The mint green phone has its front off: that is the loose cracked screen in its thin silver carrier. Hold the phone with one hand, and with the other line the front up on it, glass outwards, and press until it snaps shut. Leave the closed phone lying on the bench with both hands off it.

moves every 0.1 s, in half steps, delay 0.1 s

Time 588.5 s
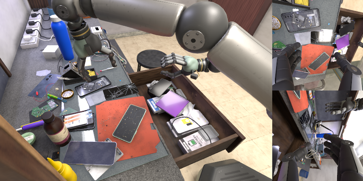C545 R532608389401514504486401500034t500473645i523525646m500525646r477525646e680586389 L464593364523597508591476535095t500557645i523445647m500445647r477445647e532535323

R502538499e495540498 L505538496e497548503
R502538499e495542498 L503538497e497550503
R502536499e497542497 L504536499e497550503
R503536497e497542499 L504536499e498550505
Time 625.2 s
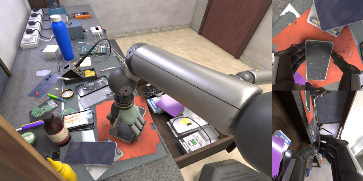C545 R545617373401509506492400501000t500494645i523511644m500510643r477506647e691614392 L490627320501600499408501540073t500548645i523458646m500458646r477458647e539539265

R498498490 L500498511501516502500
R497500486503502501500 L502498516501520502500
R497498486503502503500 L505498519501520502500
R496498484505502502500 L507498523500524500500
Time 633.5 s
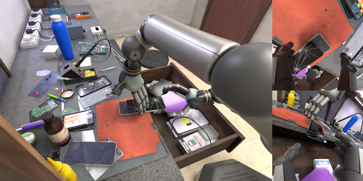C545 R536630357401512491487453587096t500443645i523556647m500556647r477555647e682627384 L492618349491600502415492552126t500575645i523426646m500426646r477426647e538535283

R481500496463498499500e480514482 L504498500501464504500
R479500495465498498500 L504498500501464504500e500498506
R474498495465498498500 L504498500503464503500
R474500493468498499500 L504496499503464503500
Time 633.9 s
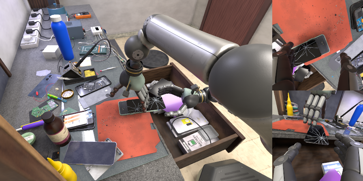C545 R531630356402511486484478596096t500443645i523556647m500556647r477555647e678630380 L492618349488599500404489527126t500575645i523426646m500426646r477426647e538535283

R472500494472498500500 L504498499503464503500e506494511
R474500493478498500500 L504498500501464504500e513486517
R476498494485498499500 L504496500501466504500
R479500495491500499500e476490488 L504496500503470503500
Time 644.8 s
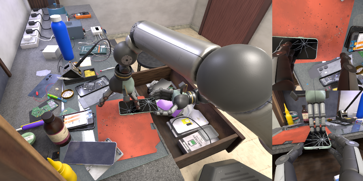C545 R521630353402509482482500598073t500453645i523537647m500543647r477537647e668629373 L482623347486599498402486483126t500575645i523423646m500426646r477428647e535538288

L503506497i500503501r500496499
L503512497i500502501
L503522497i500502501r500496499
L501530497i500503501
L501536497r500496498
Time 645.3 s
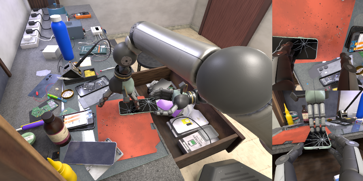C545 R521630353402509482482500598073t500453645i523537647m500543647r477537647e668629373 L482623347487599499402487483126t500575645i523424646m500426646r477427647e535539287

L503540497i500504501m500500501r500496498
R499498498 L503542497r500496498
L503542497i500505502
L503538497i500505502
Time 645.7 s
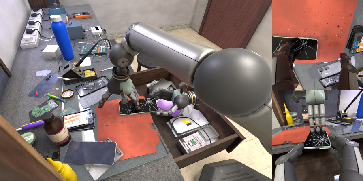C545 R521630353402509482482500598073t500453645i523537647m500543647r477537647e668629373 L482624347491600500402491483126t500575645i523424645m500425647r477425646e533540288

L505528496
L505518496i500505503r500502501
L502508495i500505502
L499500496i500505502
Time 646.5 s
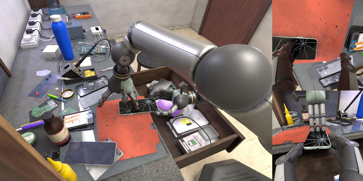C545 R521630353402509482482500598073t500453645i523537647m500543647r477537647e668630373 L481623347487599498402487483126t500575645i523425646m500424647r477424646e535539289

L487502494r500503501
L490502495
L492502497m500504501
hold
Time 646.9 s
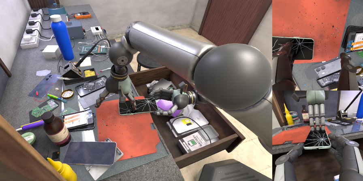C545 R521630353402509482482500598073t500453645i523537647m500543647r477537647e668629373 L479623347486599497402486483126t500575645i523425646m500424646r477425646e535539289

Li500507503r500503502
hold
Lr500504502
L499498496m500503501
L501492497i500508502
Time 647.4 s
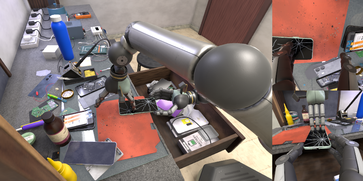C545 R521630353402509482482500598073t500453645i523537647m500543647r477537647e668629373 L478623347486599497402486483126t500575645i523425646m500426646r477425647e534539290

R501498497 L501480497r500504501
L504466499i500504501m500499500r500502500
L506452498i500496499m500498500r500499499
L506444500i500494498r500497499
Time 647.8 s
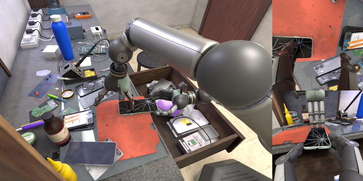C545 R521630353402509482482500598073t500453645i523537647m500543647r477537647e668630373 L478619347485599497403485483126t500575645i523433649m500428647r477429648e536537290

L506450500
L504462499i500497499
L504480499
Li500499500
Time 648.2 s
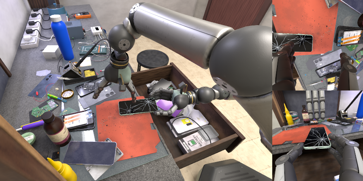C545 R521630353402509482482500598073t500453645i523537647m500543647r477537647e668630373 L479609347485599497403484483126t500575645i523427647m500426647r477426647e540533291

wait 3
Rt500502500m500496500
R502498499t500501500m500499500
Rt500499500m500501500
Ri500501500r500501500
Rt500499500i500502500m500501500r500502500
Rt500499500m500501500
Rt500496500i500504500m500503500r500504500
Rt500495500i500507500m500505500r500507500
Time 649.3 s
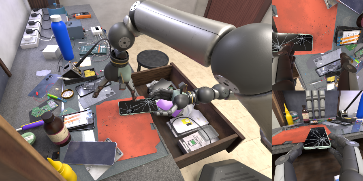C545 R521630353402509482482500598075t500451645i523538647m500544647r477538647e668629373 L479609347485599497403484483126t500575645i523426647m500426647r477426647e540532292

Rt500496500i500509500m500503500r500509500
Rt500499500m500502500
Rt500501500
Rt500502500i500502500r500502500
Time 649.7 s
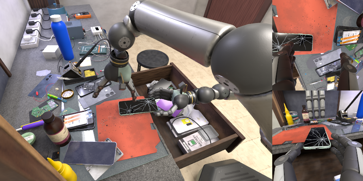C545 R521630353402509482482500598083t500447645i523546647m500548647r477546647e668629373 L479609347485599497403484483126t500575645i523426647m500426647r477426647e540532292

Rt500502500
hold
R503498497
R503496497497500499500
R503492497494500500500t500502500i500499500m500499500r500498500
R501490497492500501500t500506500i500496500m500496500r500495500e496494501
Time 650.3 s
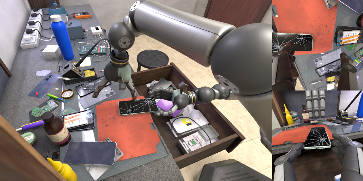C545 R521630353402509482482502598081t500449645i523548647m500548647r477548647e668630373 L479609347485599497403484483126t500575645i523426647m500426647r477426647e540532292

R501490497493500498500e496486506
Ri500496500m500496500
Rt500498500i500500499m500500499r500499500
Rt500501500i500499500m500499500r500499500
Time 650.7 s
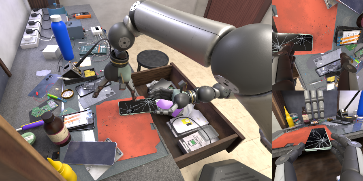C545 R521629353402509482482506598074t500454645i523544647m500545647r477543647e668628374 L479609347485599497403484483126t500575645i523426647m500426647r477426647e540532292

Rt500502500m500498500
Rt500504500i500498500m500497500r500497500
R502498499498500501500t500504500i500497500m500496500
R502496499496500501500t500504500r500497500
R502496499494500500500i500498500m500496500
R502494499491500499500t500504500i500498500m500495500r500498500
R502494499490500497500t500503500m500496500
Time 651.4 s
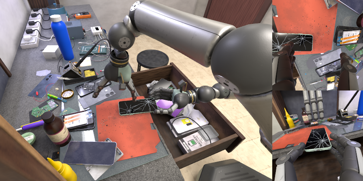C545 R521628353402508481482509598072t500455645i523541647m500545647r477540647e668629373 L479609347485599497403484483126t500575645i523426647m500426647r477426647e540532292

R502494499490500497500t500499500i500502500m500498500r500503500e496492501
R501494497489500498500
hold
Rt500499500
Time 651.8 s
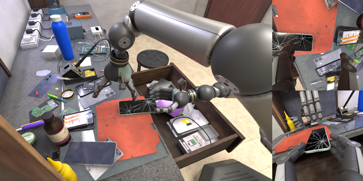C545 R521628353402509481482517597070t500456645i523542647m500543647r477542647e667628373 L479609347485599497403484483126t500575645i523426647m500426647r477426647e540532292

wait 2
R503496497t500496500i500504500m500503500r500504500
R505496496i500505500m500505500r500505500
R503500497507500502500t500496500i500504500m500505500
R504504499516500502500m500503500e500490504
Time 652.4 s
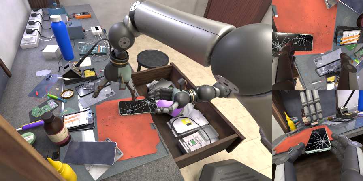C545 R521627352402509481482517597076t500453645i523546647m500546647r477546647e667629373 L479609347485599497403484483126t500575645i523426647m500426647r477426647e540532292

R502504499519500504500m500501500
R502502499517500504500
R503502497510500503500
R503500497504500500500
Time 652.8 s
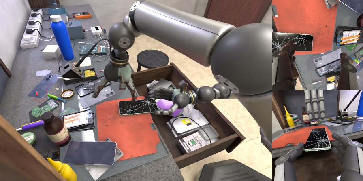C545 R521629352402508482482504598079t500451645i523547647m500548647r477547647e668627374 L479609347485599497403484483126t500575645i523426647m500426647r477426647e540532292

R502498499
Rt500502500i500498500m500499500r500498500
Rt500505500i500495500m500495500r500495500
hold
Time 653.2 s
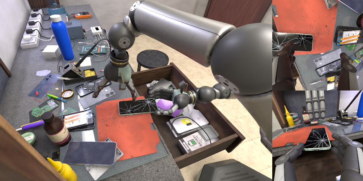C545 R521629352402509482482503598078t500452645i523546647m500548647r477547647e668627374 L479609347485599497403484483126t500575645i523426647m500426647r477426647e540532292

Rt500499500i500495500m500495500r500495500
Rt500499500i500499500m500499500r500499500
Rt500503500i500499500m500498500r500499500
Rt500505500i500499500m500498500r500499500
Rt500506500i500498500m500496500r500498500
Rt500506500i500497500
Rm500495500r500498500
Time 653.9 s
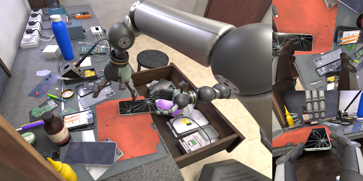C545 R521629352402509482482503598073t500454645i523541647m500545647r477541647e668627374 L479609347485599497403484483126t500575645i523426647m500426647r477426647e540532292

Ri500498500r500498500
Rm500494500r500498500
Rt500506500
Ri500499500
Rr500499500
Ri500499500
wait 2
R502498499497500499500
R502496499494500500500
R502494499491500499500
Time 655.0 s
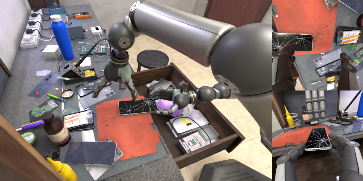C545 R521629352402509482482504598072t500455645i523538647m500545647r477539647e668627374 L479609347485599497403484483126t500575645i523426647m500426647r477426647e540532292

R502494499489500498500
R502494499489500498500i500499500m500493500r500499500
R503494497489500498500i500498500r500498500
Rt500499500i500503500m500498500r500502500
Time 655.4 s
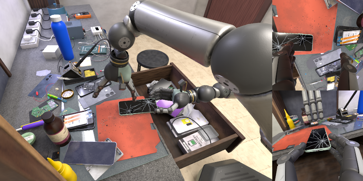C545 R521628353402509481482512598067t500458645i523538647m500543647r477539647e668628374 L479609347485599497403484483126t500575645i523426647m500426647r477426647e540532292

R501496497r500503500
hold
hold
hold
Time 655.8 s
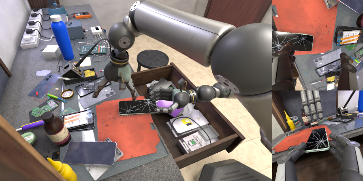C545 R521628352402509481482515597065t500458645i523541647m500541647r477541647e668628373 L479609347485599497403484483126t500575645i523426647m500426647r477426647e540532292

hold
R503498497t500497500i500503500m500503500r500503500
R502498495t500493500i500507500m500507500r500507500
R502500495
R503500497503500501500
R504500499507500502500
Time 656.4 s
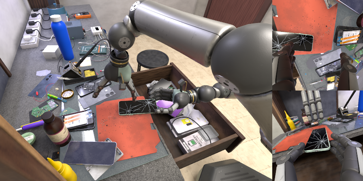C545 R521628352402509481482515597075t500453645i523546647m500546647r477546647e668629373 L479609347485599497403484483126t500575645i523426647m500426647r477426647e540532292

R502502499511500502500
R501502497514500503500
R501502497511500502500
R504500499507500502500
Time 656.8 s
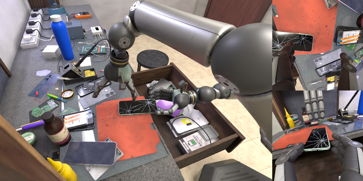C545 R521628352402508481482508598079t500451645i523547647m500547647r477547647e668628373 L479609347485599497403484483126t500575645i523426647m500426647r477426647e540532292

hold
Rt500500499
Rt500501500i500498500m500499500r500498500
Ri500495500m500496500r500495500
hold
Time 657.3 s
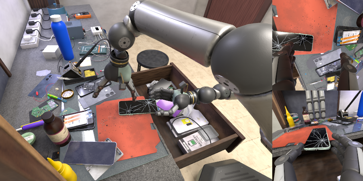C545 R521629352402508482482505598079t500450645i523547647m500547647r477547647e668628374 L479609347485599497403484483126t500575645i523426647m500426647r477426647e540532292

Ri500495500m500496500r500495500
Ri500499500m500500499r500500499
Rt500506500i500498500m500499500r500499500
Rt500513499i500496500m500496500r500496500
Rt500520498i500492499m500492500r500492500
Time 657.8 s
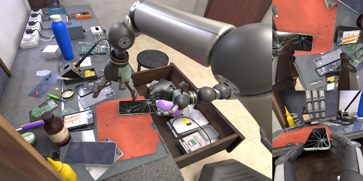C545 R521629352402508482482505598075t500451645i523542647m500544646r477543646e668628374 L479609347485599497403484483126t500575645i523426647m500426647r477426647e540532292

Rt500517498m500491499
Rt500517498i500491499m500485499r500491499
Rt500512499i500495500m500486499r500495499
Rt500507500i500499501m500488500r500499500
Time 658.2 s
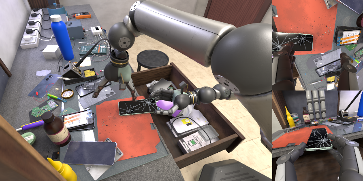C545 R521628351402508481482505598070t500458645i523534646m500546647r477535646e668628374 L479609347485599497403484483126t500575645i523426647m500426647r477426647e540532292

Rt500504500i500502501m500489500r500502501
Rt500503500i500504501m500491500r500504501
Rt500503500
Rt500503500i500503500m500493500r500503500
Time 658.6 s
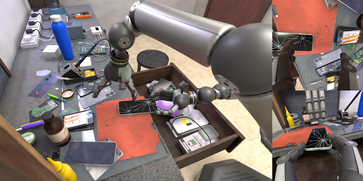C545 R521629352402508482482505598071t500456645i523534647m500545647r477535647e668628374 L479609347485599497403484483126t500575645i523426647m500426647r477426647e540532292

Rt500502500
Ri500502500r500502500
Rt500504500i500501500r500501500
Rt500506500i500499500m500490499r500499500
R501498497497500499500t500508500r500498500
Ri500498500m500489499
R502496499496500500500m500492500
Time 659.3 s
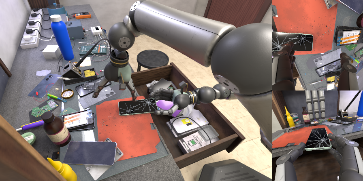C545 R521629352402509482482506598071t500455645i523536647m500544647r477536647e668628374 L479609347485599497403484483126t500575645i523426647m500426647r477426647e540532292

R502496499494500500500t500506500
R502498499496500500500t500504500i500501500m500493500r500501500
Rt500503500
Rt500502500i500502500m500494500r500502500
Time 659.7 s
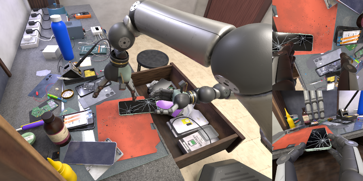C545 R521628352402508481482509598070t500456645i523535647m500544647r477535647e668629373 L479609347485599497403484483126t500575645i523426647m500426647r477426647e540532292

R501498497
Rt500501500m500496500
Rt500501500i500499500m500499500r500499500
Rt500501500i500499500m500501500r500499500
Rt500499500i500501500r500501500
Rm500501500
Rt500498500i500502500m500501500r500502500
Rt500496500i500504500m500503500r500503500
Rt500493500i500507500m500505500r500507500
Rt500495500i500509500r500509500
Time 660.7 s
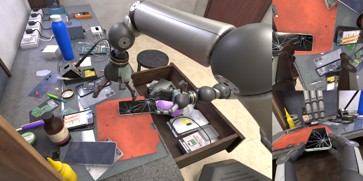C545 R521628352402509481482509598075t500454645i523538647m500547647r477538647e668629373 L479609347485599497403484483126t500575645i523426647m500426647r477426647e540532292

Rt500498500m500502500
Rm500499500
Rr500502500
R504498499503500501500m500497500
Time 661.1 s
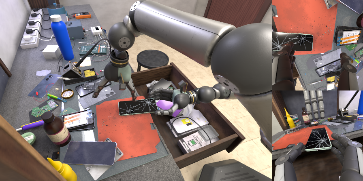C545 R521628352402509481482509598082t500450645i523547647m500550647r477546647e668629373 L479609347485599497403484483126t500575645i523426647m500426647r477426647e540532292

R504500499507500502500
R502502499509500501500
R502502499509500501500
R502500499507500502500
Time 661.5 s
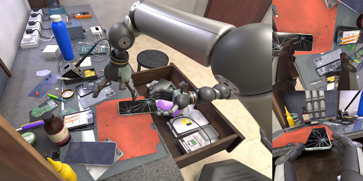C545 R521629352402509482482504598080t500450645i523547647m500548647r477547647e668628374 L479609347485599497403484483126t500575645i523426647m500426647r477426647e540532292

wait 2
Rt500501500i500499500r500498500
Rt500505500i500495500m500496500r500495500
hold
Ri500495500m500496500r500496500
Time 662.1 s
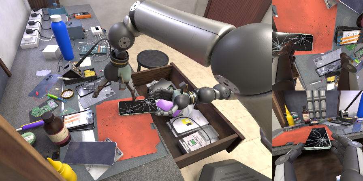C545 R521629352402509482482502598078t500451645i523546647m500547647r477545647e668628374 L479609347485599497403484483126t500575645i523426647m500426647r477426647e540532292

Rt500498500m500501500
Rt500502500i500499500m500498500
Rt500507500i500498500m500496500r500497500
Rt500512499i500495500m500493500r500494500
hold
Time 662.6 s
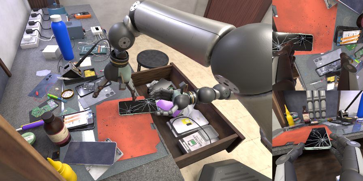C545 R521629352402509482482502598073t500454645i523541647m500545647r477541647e668628374 L479609347485599497403484483126t500575645i523426647m500426647r477426647e540532292

Rt500511498i500494499m500491499r500494499
Rt500509499m500489499
Rt500506500m500490500r500498500
Rt500503500i500501500m500491499r500501500
Rt500502500m500492500
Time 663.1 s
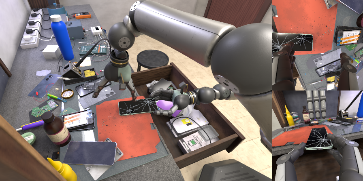C545 R521629352402509482482502598072t500457645i523535646m500547647r477535646e668628374 L479609347485599497403484483126t500575645i523426647m500426647r477426647e540532292

Rt500502500i500502501r500502501
Rt500501500i500502501m500493500
Rr500502500
Rt500501500i500501500m500494500
R501498497498500501500
R501496497496500500500t500502500
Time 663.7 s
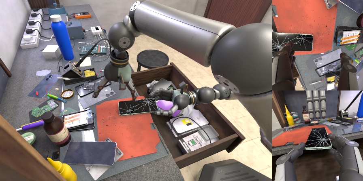C545 R521629352402509482482502598073t500456645i523537647m500546647r477537647e668628374 L479609347485599497403484483126t500575645i523426647m500426647r477426647e540532292

R503494497493500498500t500504500i500499500m500492500r500499500
R504494499491500499500
R502496499t500505500
Rt500504500m500494500
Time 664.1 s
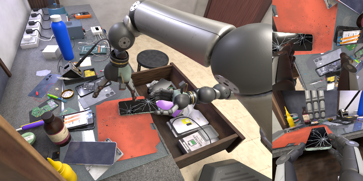C545 R521629352402508481482507598072t500456645i523537647m500545647r477537646e668629373 L479609347485599497403484483126t500575645i523426647m500426647r477426647e540532292

hold
Rt500502500i500501500m500495500
Rm500497500r500501500
Rt500501500i500501500m500499500r500501500 L506504498
Rt500499500m500501500 L510510498
L515514501
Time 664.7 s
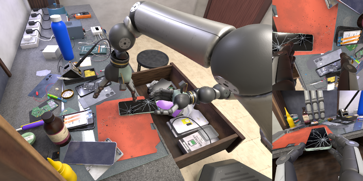C545 R521629352402508481482508598072t500455645i523537647m500545647r477537646e668629373 L480610347485599497403484483126t500575645i523426647m500426647r477426647e540532291

Rt500499500i500501500m500501500r500501500 L518518502
R502500499504500500500t500499500i500502500m500501500r500502500e497490503 L517522500
R502504499509500501500t500496500i500504500m500503500r500504500 L519524499
R502504499511500502500t500493500i500508500m500505500r500508500 L520524501
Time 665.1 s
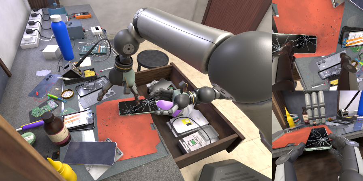C545 R521629352402509481482505598075t500454645i523538647m500546647r477538646e668628374 L483614347485599497403484483126t500575645i523426647m500426647r477426647e539534289

R502504499509500501500t500499500i500503500m500499500r500503500 L520522501
R501502497504500500500m500496500 L515518501
Rt500502500m500496500 L511516500
Rt500501500m500496500 L506512498
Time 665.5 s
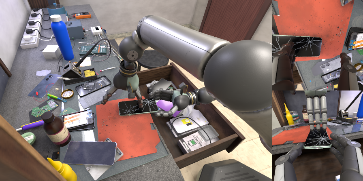C545 R521630352402509482482500598077t500451645i523543647m500546647r477542646e668628374 L486619348485599497403484483126t500575645i523426647m500426647r477426647e537536286

Rt500503500i500499500m500500499r500499500 L506510498
Rt500507500i500497500m500498500r500497500 L504508499
Rt500511500i500495500m500496500r500495500 L502506499
Rt500511499i500495499m500495500r500494500 L501506497
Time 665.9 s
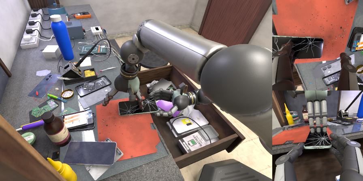C545 R521630352402509482482500598074t500454645i523541647m500546647r477541646e668628374 L487622348485599497403484483126t500575645i523426647m500426647r477426647e536537286

Rt500511499i500494500m500492500r500494500 L501506497
Rt500508499m500493500
Rt500505500i500499500m500494500r500499500
Rt500503500i500501500r500501500
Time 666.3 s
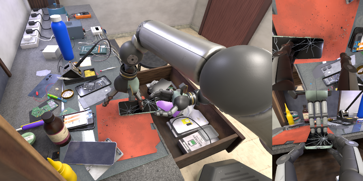C545 R521630351402509482482500598072t500457645i523535647m500546647r477535646e668628374 L486622348486599497403485483126t500575645i523426647m500426647r477426647e535537286

Rt500502500i500502500m500495500r500502500
Rt500501500i500502500m500496500r500502500
Ri500502500r500502500 L499504496
Rt500501500i500502500 L494504496
Rm500497500 L488504496499502503500i500501500m500501500
Rr500501500 L481504494
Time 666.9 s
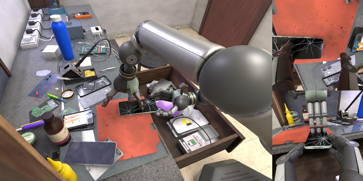C545 R521630352402509482482500598073t500455645i523537646m500546647r477537646e668628374 L486623348486599497402486483126t500575645i523424646m500425646r477425646e535538286

R502498499 L474502495i500504501m500503501
L473502495500502504500m500504501r500504501
L475502497i500505502m500504502
L477502496500502504500m500505502r500505502
